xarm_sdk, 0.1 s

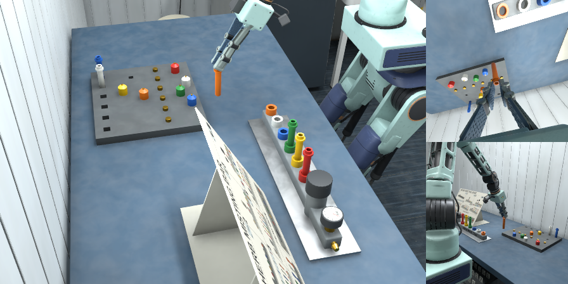R 553 188 177, 51 1 -86, -1 100 1, 15. Base. Camera 794 1314 834, -15 -77 -62, -98 20 -1
arm.set_servo_cartesian([553.1, 188.3, 177.3, 179.6, 30.8, -179.8])
arm.set_gripper_position(90)
base.move(0.0, 0.0, 0.0)

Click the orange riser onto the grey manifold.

arm.set_servo_cartesian([497.1, 214.3, 179.3, 180.0, 30.3, -179.8])
arm.set_gripper_position(0)
base.move(-0.1, 0.2, 0.0)
